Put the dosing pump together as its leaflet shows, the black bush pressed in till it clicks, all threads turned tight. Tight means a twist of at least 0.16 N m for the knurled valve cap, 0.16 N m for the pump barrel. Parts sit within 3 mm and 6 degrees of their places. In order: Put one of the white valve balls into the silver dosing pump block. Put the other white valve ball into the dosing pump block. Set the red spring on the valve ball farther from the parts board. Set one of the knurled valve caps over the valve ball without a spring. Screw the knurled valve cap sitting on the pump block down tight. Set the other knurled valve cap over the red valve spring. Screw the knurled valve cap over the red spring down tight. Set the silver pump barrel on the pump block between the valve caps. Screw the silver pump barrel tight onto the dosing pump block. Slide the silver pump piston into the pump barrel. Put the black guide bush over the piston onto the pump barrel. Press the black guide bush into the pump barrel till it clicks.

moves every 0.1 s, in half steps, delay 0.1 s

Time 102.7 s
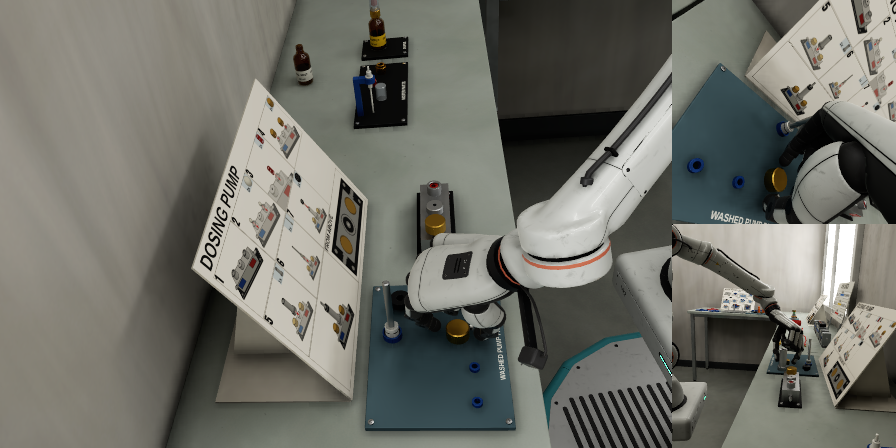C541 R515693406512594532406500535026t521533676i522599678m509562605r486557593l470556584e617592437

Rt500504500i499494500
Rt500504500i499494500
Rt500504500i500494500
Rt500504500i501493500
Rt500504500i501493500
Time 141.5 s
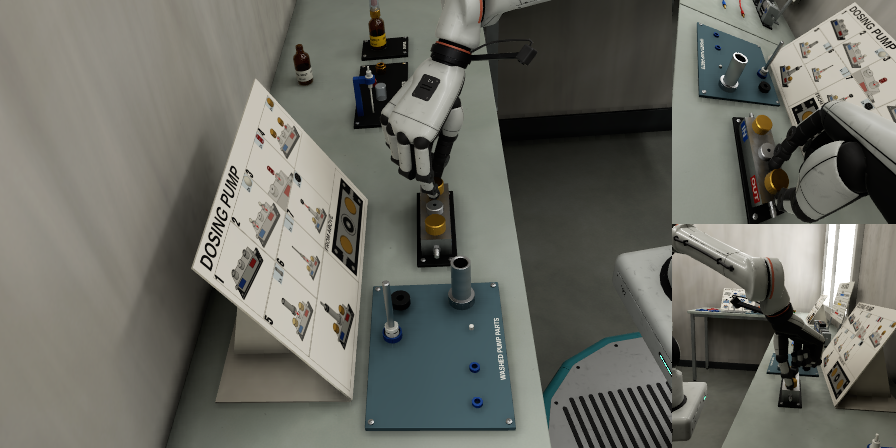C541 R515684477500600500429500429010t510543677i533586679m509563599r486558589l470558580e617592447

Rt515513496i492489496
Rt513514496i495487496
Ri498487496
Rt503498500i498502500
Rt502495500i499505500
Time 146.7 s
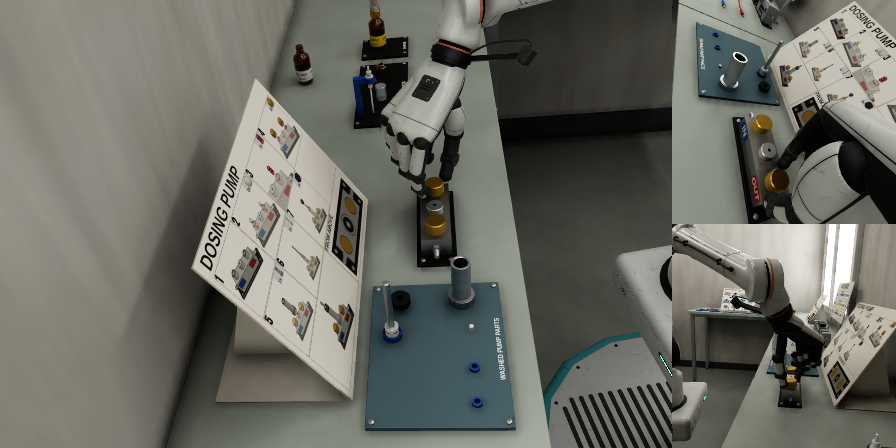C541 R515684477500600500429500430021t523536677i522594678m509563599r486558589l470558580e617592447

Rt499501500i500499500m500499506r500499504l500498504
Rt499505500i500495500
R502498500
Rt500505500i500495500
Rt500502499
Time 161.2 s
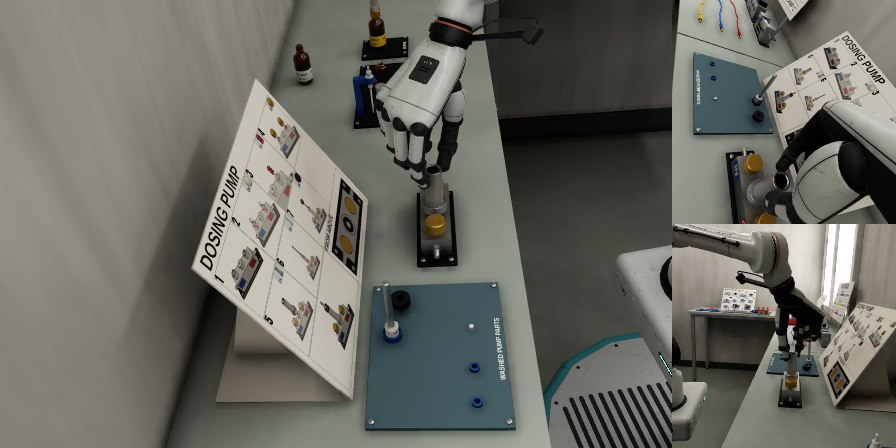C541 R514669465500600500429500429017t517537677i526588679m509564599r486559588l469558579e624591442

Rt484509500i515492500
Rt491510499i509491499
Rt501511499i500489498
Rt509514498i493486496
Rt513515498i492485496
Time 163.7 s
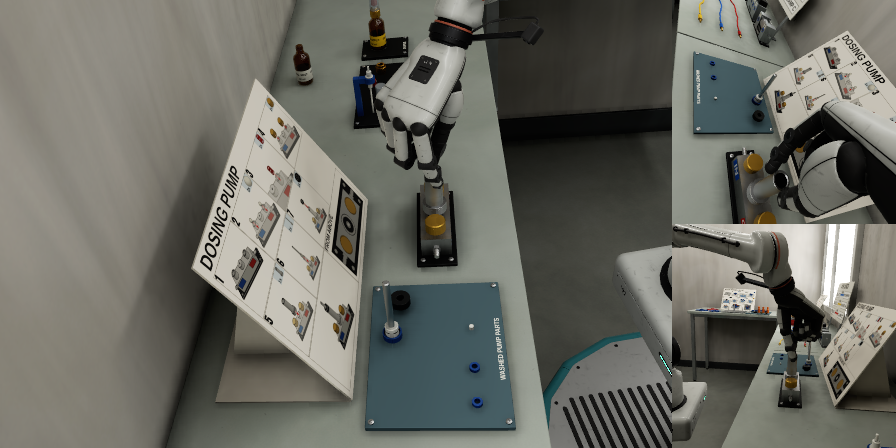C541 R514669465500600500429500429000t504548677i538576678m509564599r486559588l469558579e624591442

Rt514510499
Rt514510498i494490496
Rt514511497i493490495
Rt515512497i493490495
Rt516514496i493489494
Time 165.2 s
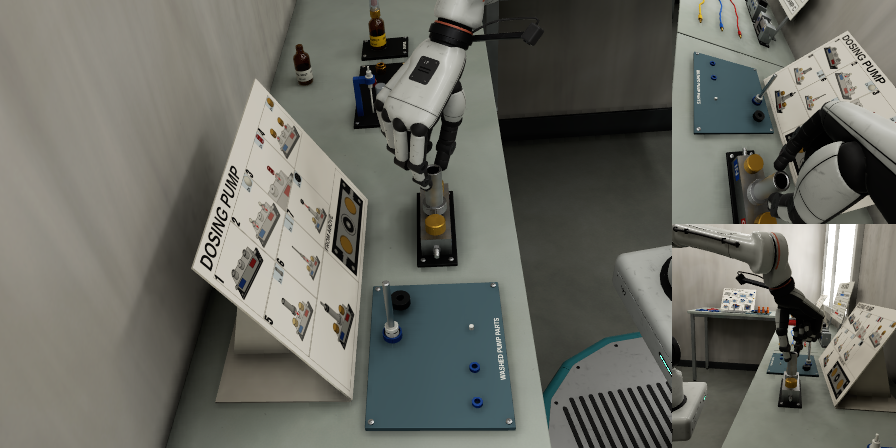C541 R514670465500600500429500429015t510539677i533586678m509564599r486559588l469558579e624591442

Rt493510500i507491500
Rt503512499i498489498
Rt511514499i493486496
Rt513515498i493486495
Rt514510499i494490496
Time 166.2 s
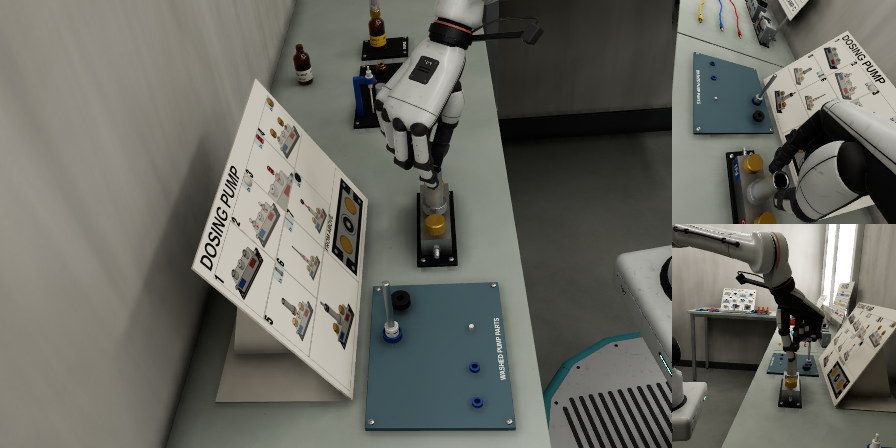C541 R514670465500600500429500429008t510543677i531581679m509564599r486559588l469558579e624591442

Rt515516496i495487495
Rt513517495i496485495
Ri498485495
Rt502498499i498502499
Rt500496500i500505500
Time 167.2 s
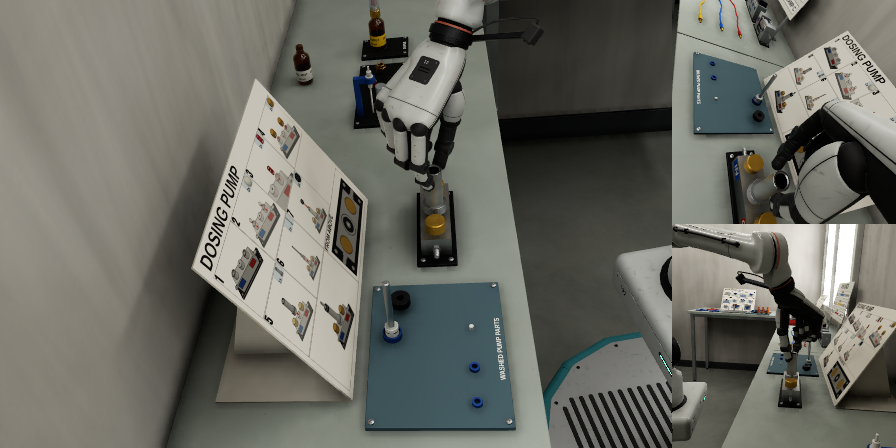C541 R514669465500600500429500429014t509539677i534586679m509564599r486559588l469558579e624591442

Rt499511499i501490498
Rt509513499i495487497
Rt513515498i492485495
Rt514510499i494490497
Rt514510499i494490496
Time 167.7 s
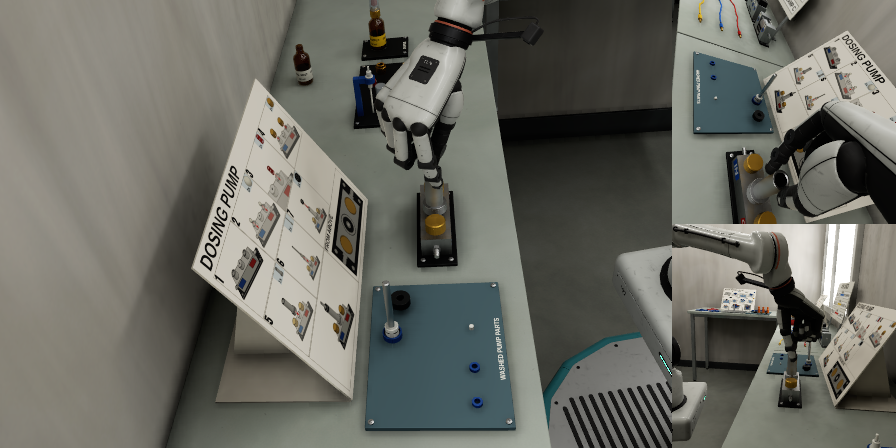C541 R514669465500600500429500429000t505548677i537576678m509564599r486559588l469558579e624591442

Rt515510498i494490495
Rt515511497i494490495
Rt515512497i493489495
Rt516513496i493488495
Rt515515496i493487495
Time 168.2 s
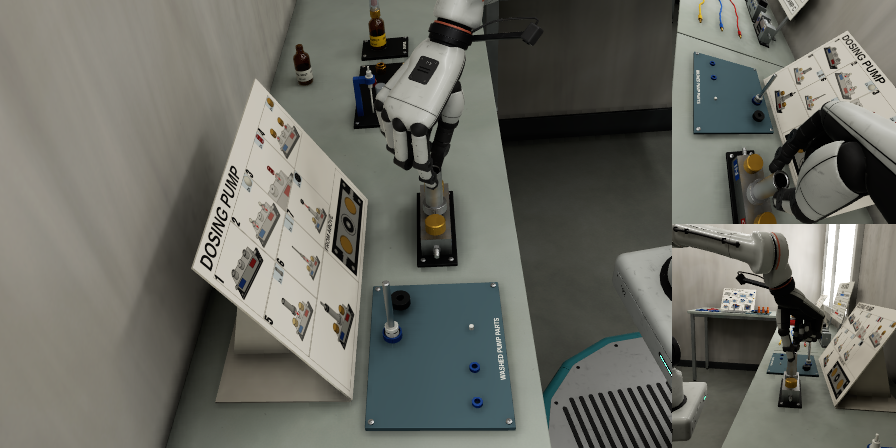C541 R514670465500600500429500429008t510543677i531581679m509564599r486559588l469558579e624591442

Rt514517495
Rt512518495i498485495
Rt504500499i498502499
Rt502497499i499505499
Rt500496500
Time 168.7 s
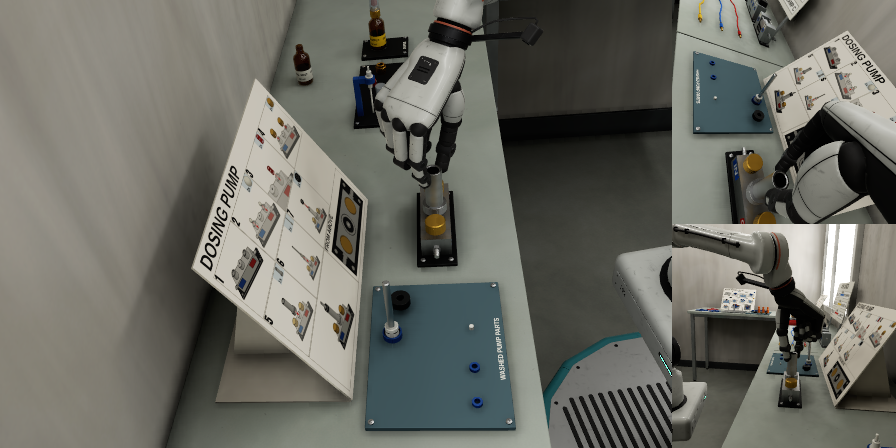C541 R514670465500600500429500429014t521539677i523586678m509564599r486559588l469558579e624591442

Rt495498500i505502500
Rt487502500i511499501
Rt483507500i515494501
Rt486509500i514492500
Rt495510500i505490499
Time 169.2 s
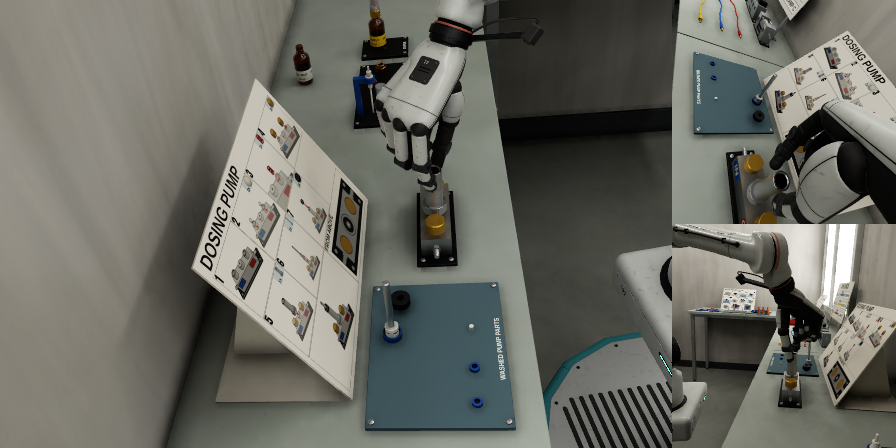C541 R514669465500600500429500429011t506541677i537584679m509564599r486559588l469558579e624591442

Rt505513499i497488497
Rt512515498i492485495
Rt515510499i494489496
Ri494490496
Rt514510499i494490496
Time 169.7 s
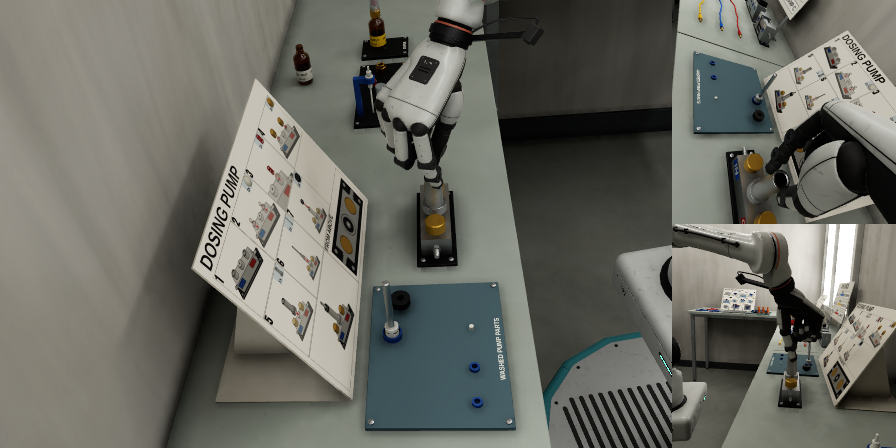C541 R514669465500600500429500429002t506547677i537577678m509564599r486559588l469558579e624591442

Rt514511498i493490496
Rt515512497i493489495
Rt516513496i493489495
Rt516515495i494488494
Rt515516495i495486494
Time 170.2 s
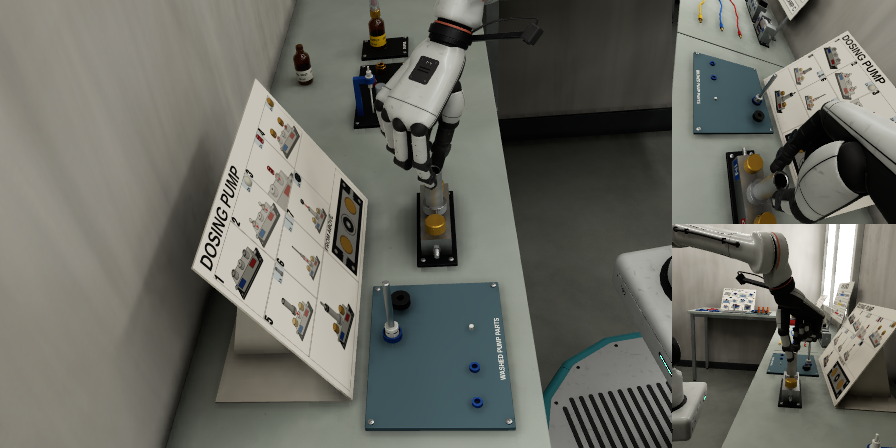C541 R514670465500600500430500429009t512542677i530582679m509564599r486559588l469558579e624591442

Ri496485495
Rt504501500i496501500
Rt501498500i498503500
Rt500496499i500505499
Rt498498499i503503499
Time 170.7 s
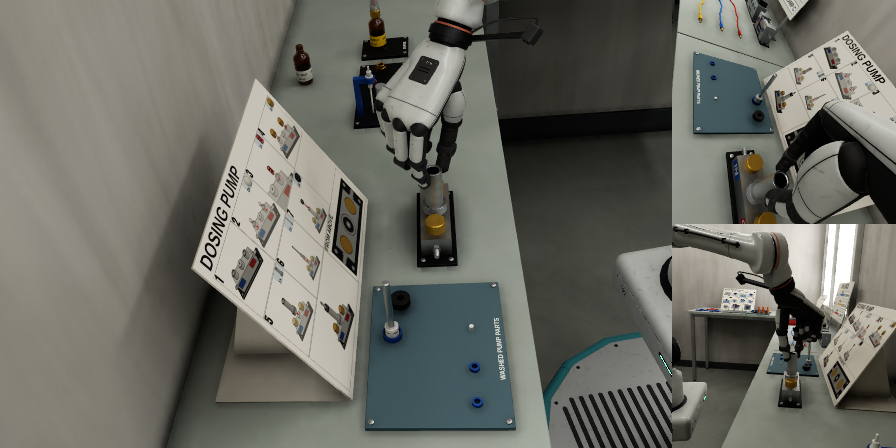C541 R514670465500600500429500429015t520539677i522586679m509564599r486559588l469558579e624591442

Rt491500499i509501500
Rt485505500i515496501
Rt484509500i515492500
Rt491510500i509491499
Rt501511500i500489498
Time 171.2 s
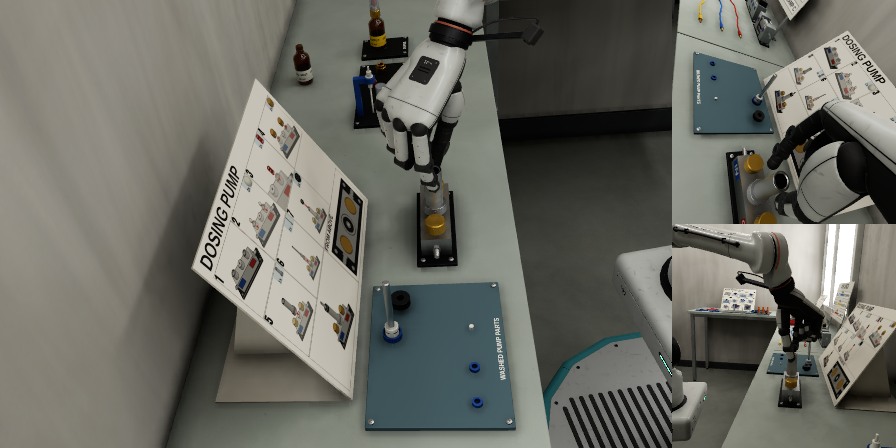C541 R514670465500600500429500429008t504544677i540582679m509564599r486559588l469558579e624591442

Rt509514499i493486497
Rt513515498i492485496
Rt514510499i494490497
Ri494490496
Rt515510498i494490495
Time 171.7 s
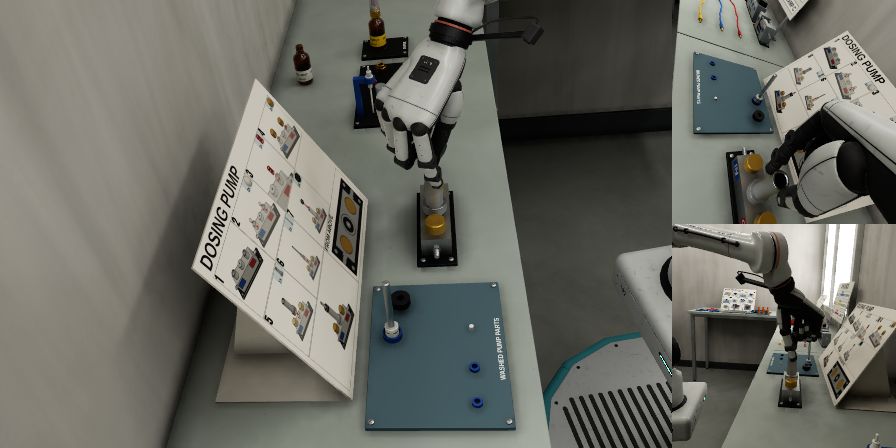C541 R514669465500600500429500429002t506547677i536577679m509564599r486559588l469558579e624591442

Rt515511497i493490495
Rt516512496i493489494
Rt516514496i493488495
Rt515516496i494487495
Rt514517496i496486495
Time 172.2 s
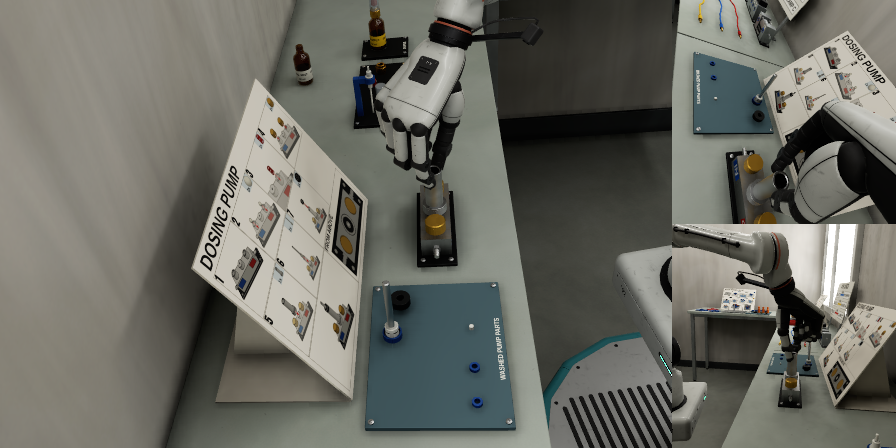C541 R514670465500600500430500429011t515541677i527583679m509564599r486559588l469558579e624591442

Rt511518495
R502500500t503499499i498502499
Rt501496499i499505500
Rt499496500i501504500
Rt493499500i506502500
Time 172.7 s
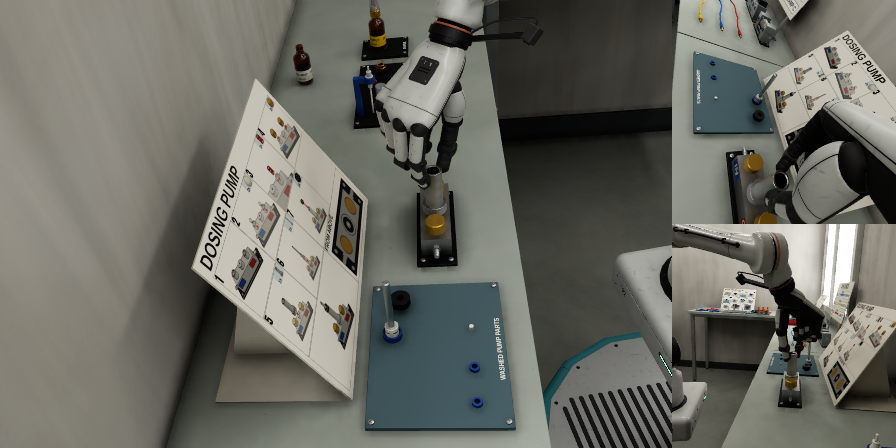C541 R514670465500600500429500429017t521538677i523588679m509564599r486559588l469558579e624591442

Rt486503500i512497500
Rt483508500i515493500
Rt488510500i512491500
Rt497510500i504491499
Rt507513499i496488497
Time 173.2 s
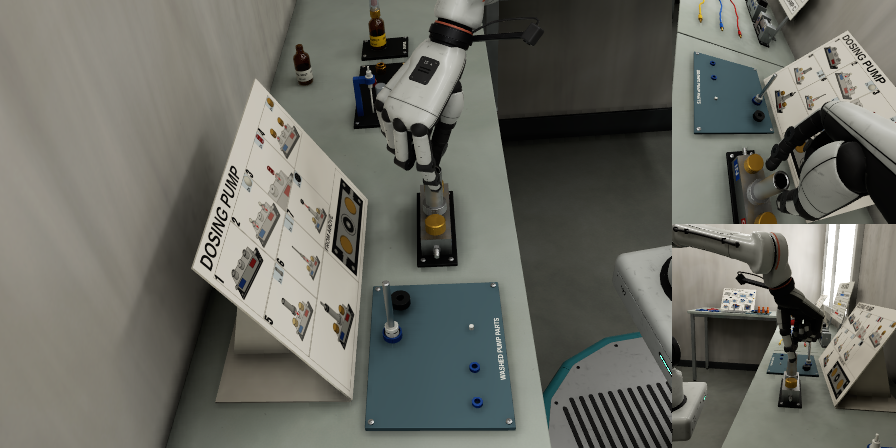C541 R514670465500600501429500429005t502545677i540580679m509564599r486559588l469558579e624591442

Rt512515498i492485495
Rt514510499i493489497
Rt514509499i494490496
Rt515510498i494490495
Rt515511497i494490495
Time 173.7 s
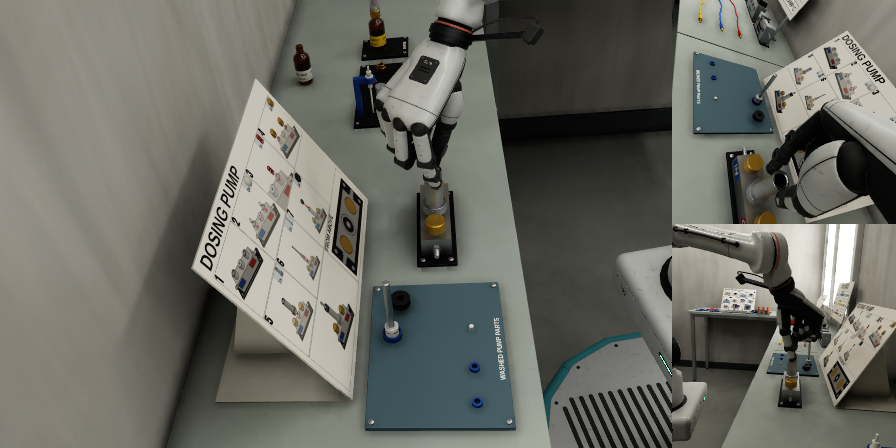C541 R514669465500600500429500429003t506546677i536577679m509564599r486559588l469558579e624591442

Rt515512497i493489495
Rt515514496i493488495
Rt515515495i494487494
Rt514517495i495486494
Rt512518495
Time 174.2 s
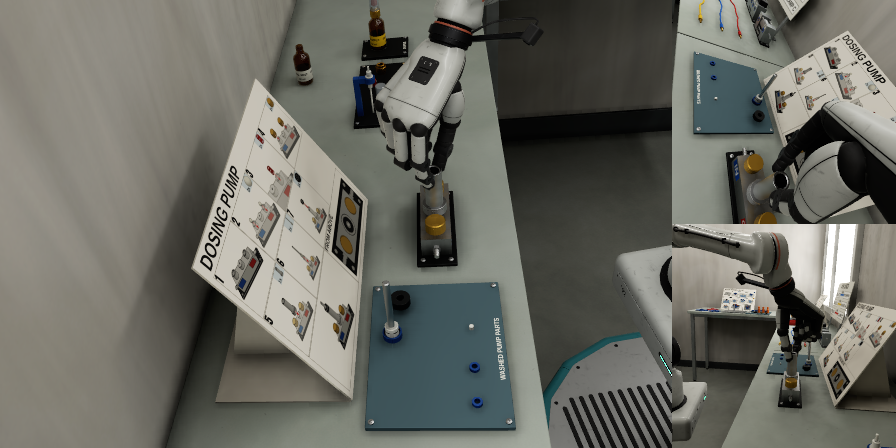C541 R514670465500600500430500429011t518541677i525583679m509564599r486559588l469558579e624591442

Rt503500500i497501500
Rt501497499i499504500
Rt500496499i500505500
Rt496498500i504503500
Rt489501500i510499500
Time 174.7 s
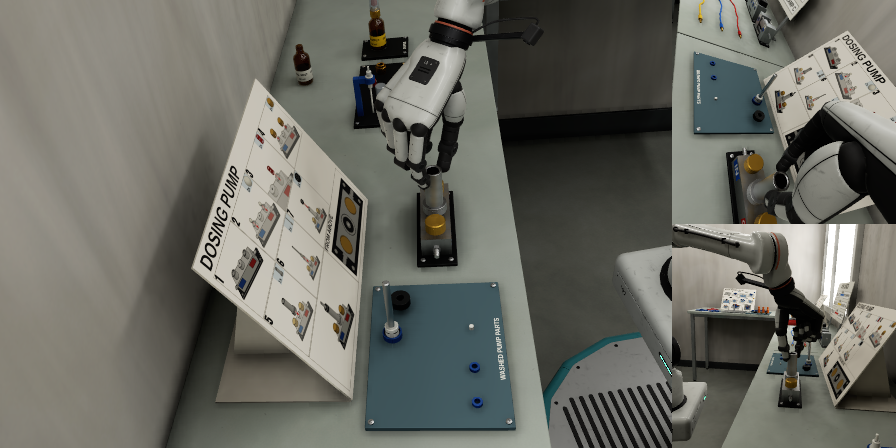C541 R514670465500600500429500429017t521538676i522588679m509564599r486559588l469558579e624591442

Rt484506500i515494500
Rt485509500i514491500
Rt493510500i507491499
Rt503512499i498489497
Rt511514499i493486496
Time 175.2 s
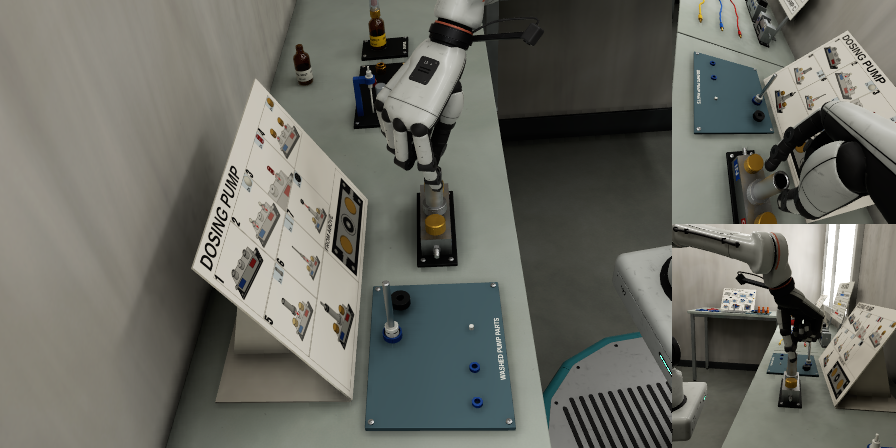C541 R514670465500600501429500429003t502547677i540578678m509564599r486559588l469558579e624591442

Rt513515498i493486496
Rt514510499i494490497
Rt514510499
Rt515510498i494490495
Rt515512497i493490495
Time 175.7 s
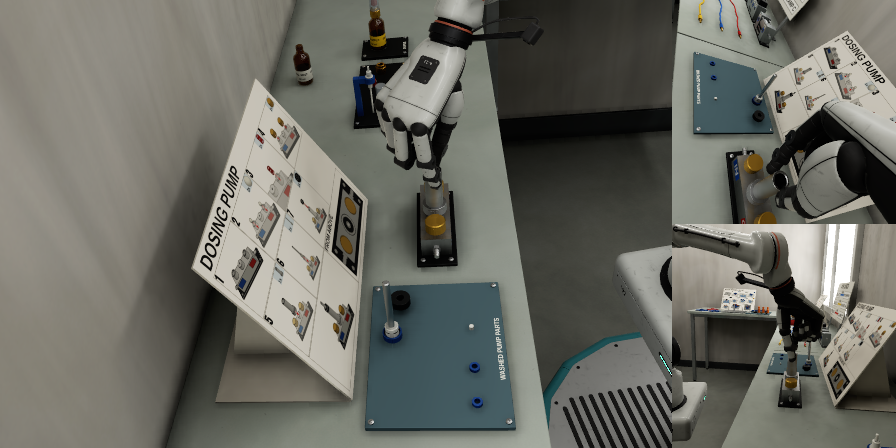C541 R514669465500600500429500429004t507546677i535578679m509564599r486559588l469558579e624591442

Rt516513496i493489494
Rt516514496i493488495
Rt515516495i495487494
Rt513517495i496486495
hold
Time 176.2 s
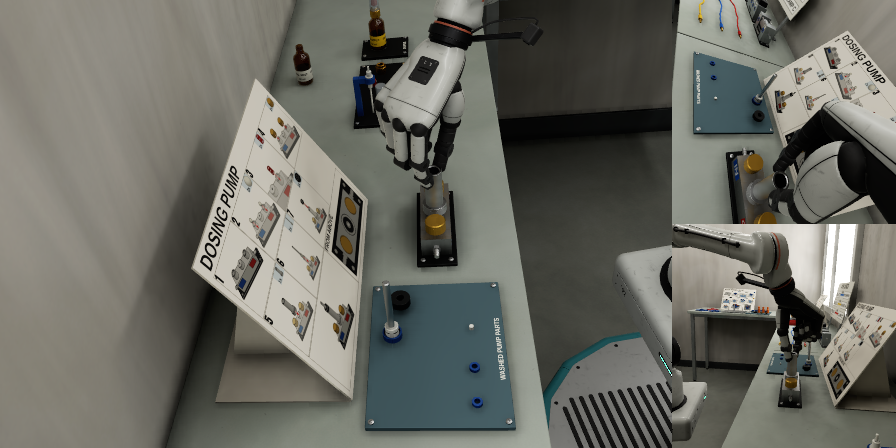C541 R514670465500600500430500429011t517541677i525583679m509564599r486559588l469558579e624591442

Rt503499500i498503500
Rt500496500i499505500
Rt498496500i502504500
Rt492499500i508501500
R500500500t485504500i513496500
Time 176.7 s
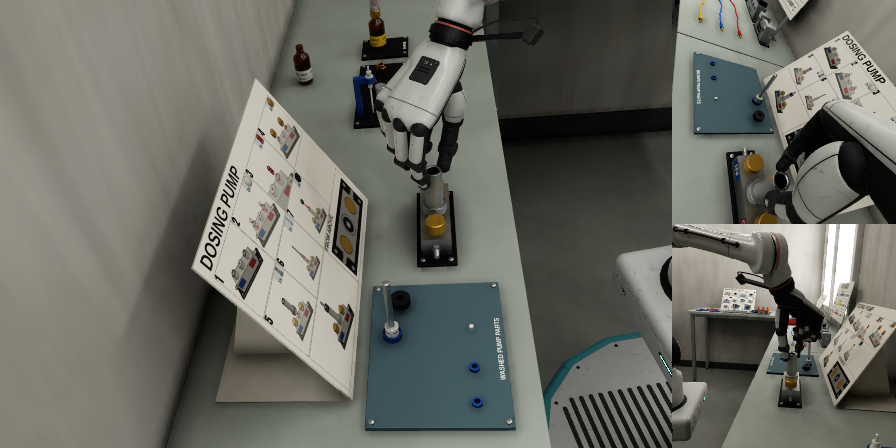C541 R514670465500600500429500429017t520537677i524588679m509564599r486559588l469558579e624591442

Rt483508500i515492500
Rt489510499i510491499
Rt499511499i502490498
Rt508513499i494487497
Rt513515498i492485496
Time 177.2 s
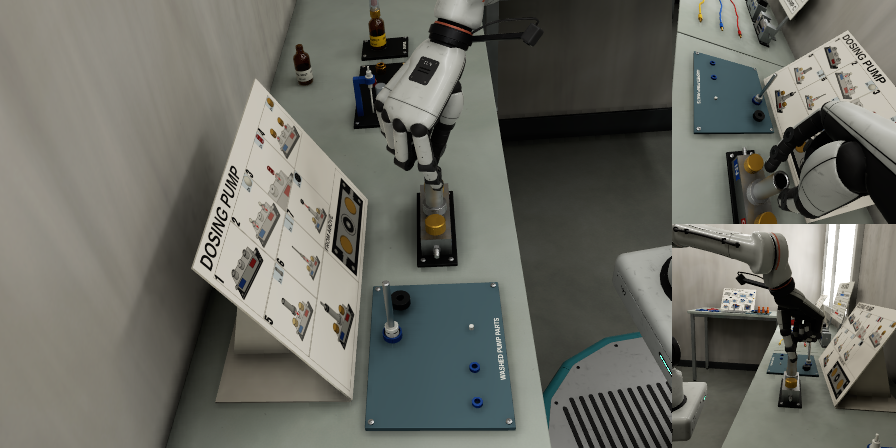C541 R514670465500600501429500429001t503548677i539576678m509564599r486559588l469558579e624591442

Rt514510499i494490497
Rt515510499
Rt515510498i494491495
R502500500t515511497i493490494
Rt515512496i492490494
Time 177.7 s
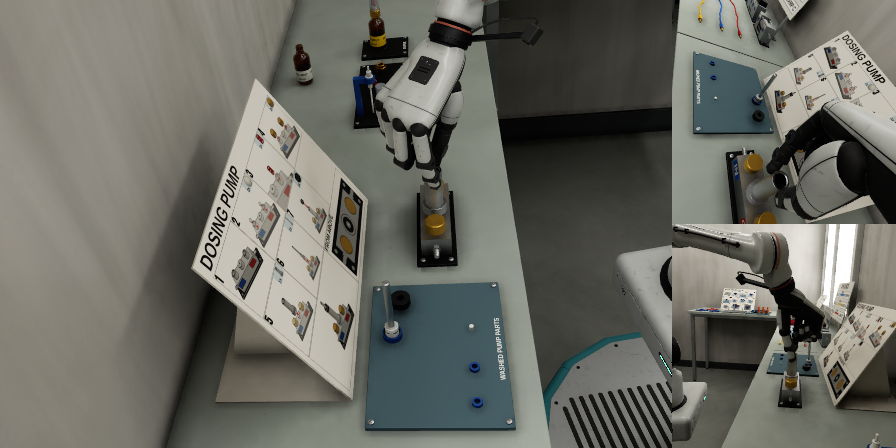C541 R514670465500600500430500429005t508545677i534579679m509564599r486559588l469558579e624591442

Rt515514496i493488495
Rt515515496i495487495
Ri496486495
Rt512517495
Rt504500500i497502500
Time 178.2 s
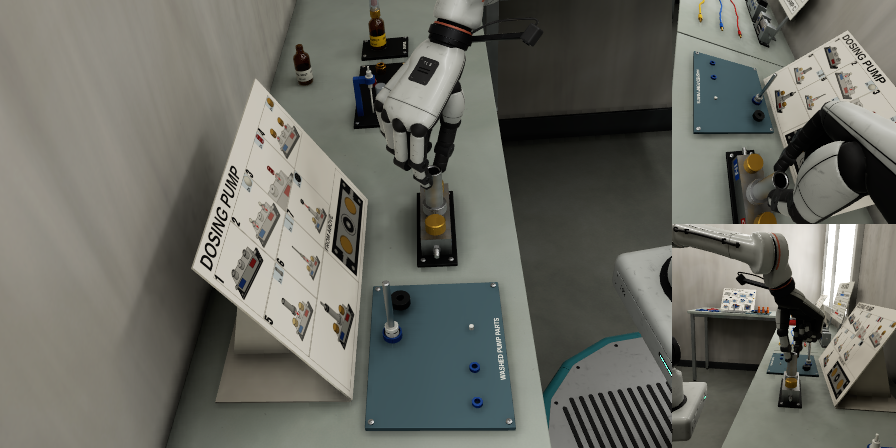C541 R514670465500600500430500429011t519541677i523584679m509564599r486559588l469558579e624591442

Rt502497499i499504500
Rt500496500i500505500
Rt495498500i505502500
Rt488502500i512499500
Rt484507500i516494500
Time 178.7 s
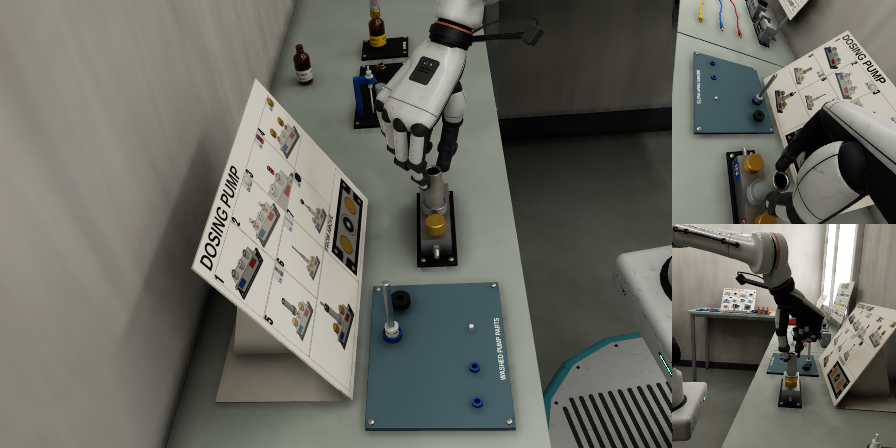C541 R514670465500600500429500429017t518537677i526588679m509564599r486559588l469558579e624591442

Rt486509500i514492500
Rt495510499i505491499
Rt505512499i496487497
Rt511515498i491484495
Rt514510500i493489497
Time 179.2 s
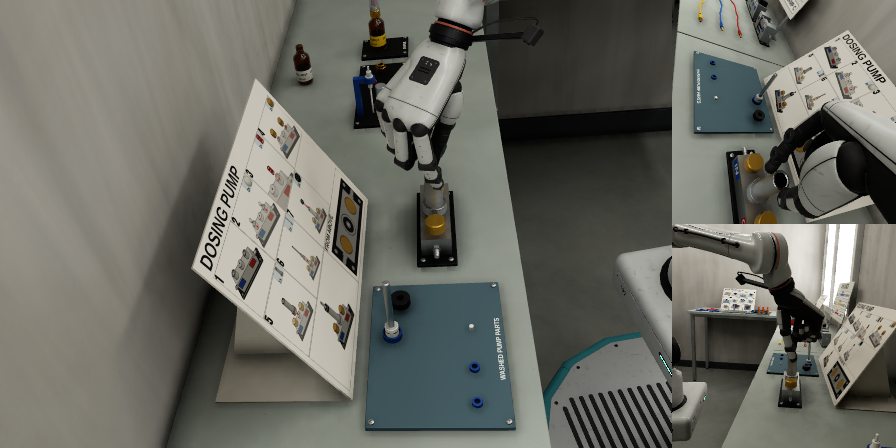C541 R514670465500600501429500429000t504548677i538576678m509564599r486559588l469558579e624591442

Rt514510499
Ri495490496
Rt514511497i494490495
Rt514512496i493489494
Rt515513496i493489494
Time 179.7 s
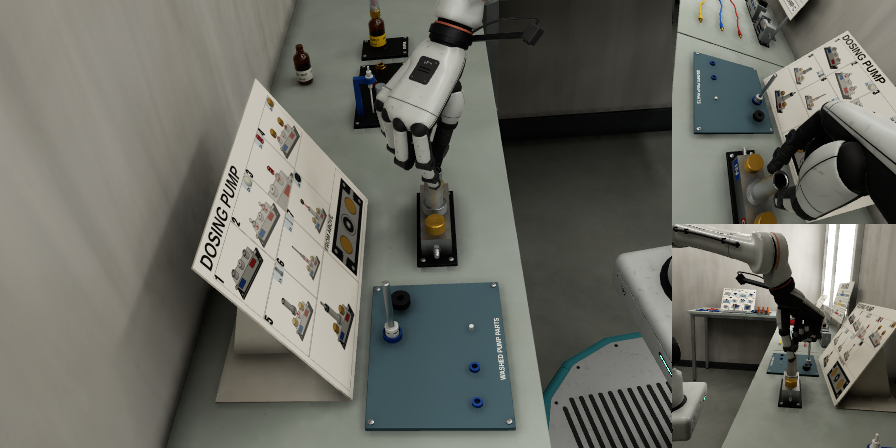C541 R514670465500600500429500429006t509544677i534579679m509564599r486559588l469558579e624591442

Rt515515496i494488495
Rt514516496i495486495
Rt512517495i496485495
Rt504500499i496501499
Rt502498499i499503499
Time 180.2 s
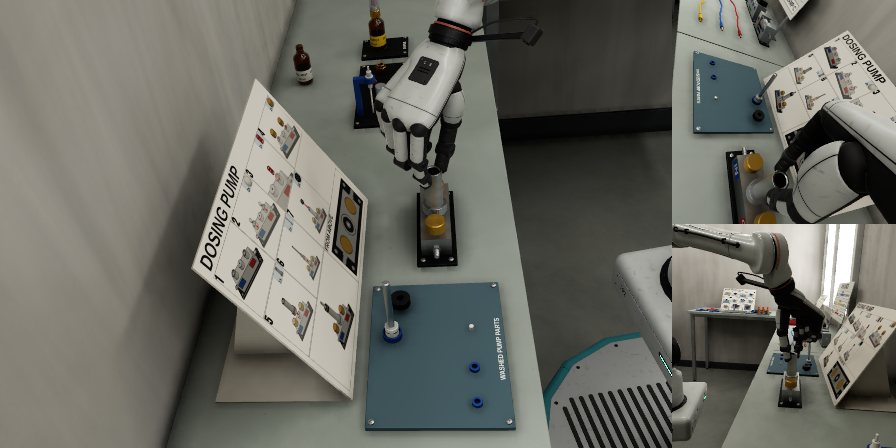C541 R514670465500600500430500429011t520541677i523584679m509564599r486559588l469558579e624591442

Rt501496500i500505500
Rt498498500i503503500
Rt491500500i509500500
Rt484505500i514495500
Rt484509500i515492500
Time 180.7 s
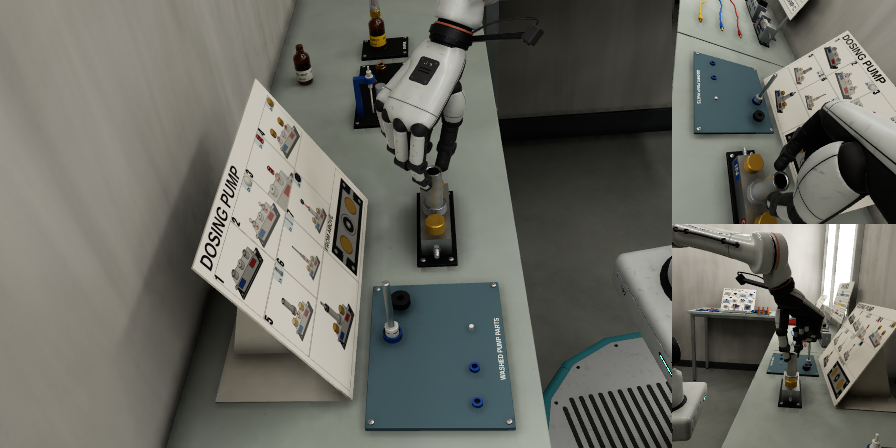C541 R514670465500600500429500429016t515538677i529588678m509564599r486559588l469558579e624591442

Rt491510500i509491500
Rt501511499i500490498
Rt509514498i493486496
Rt512515498i492485495
Rt514509500i494490497
